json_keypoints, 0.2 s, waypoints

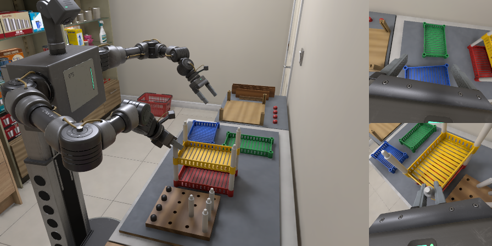R 546 -60 207, 49 52 -70, 73 -68 0, 18. L 610 399 239, 69 -18 -70, -26 -97 0, 110. Base. Camera 788 -986 781, -20 87 -45, 98 22 -1
{"right": {"points": [488.1, -122.0, 291.3, 532.5, -46.6, 206.9, 560.3, -72.7, 206.9]}, "left": {"points": [527.1, 421.1, 323.1, 592.9, 336.6, 238.5, 626.2, 462.3, 238.7]}, "base": [0.0, 0.0, 0.000]}

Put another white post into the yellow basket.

{"right": {"points": [491.4, -122.0, 284.1, 540.6, -53.2, 198.5, 555.4, -66.8, 198.4]}, "left": {"points": [547.0, 407.8, 309.1, 618.5, 343.7, 224.2, 640.3, 431.0, 224.4]}, "base": [0.1, 0.0, 0.000]}
